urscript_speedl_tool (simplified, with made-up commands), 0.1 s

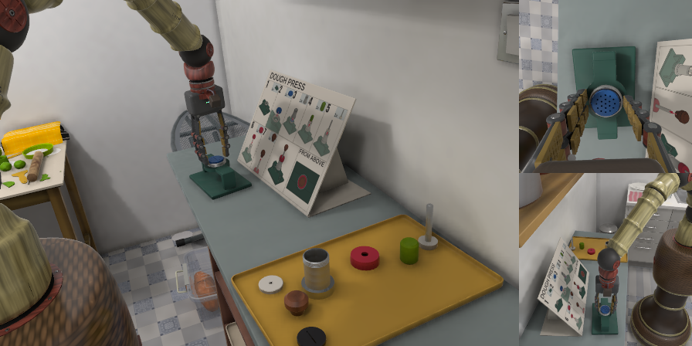R -179 483 1161, 1 100 0, 87 -1 49, 54. Camera 574, -5 43 90, 99 11 0

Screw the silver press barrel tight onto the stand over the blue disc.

speedl(in_tool([-0.021, -0.001, -0.039, 0.00, 0.00, 0.00]), a=5)
rq_move(151)
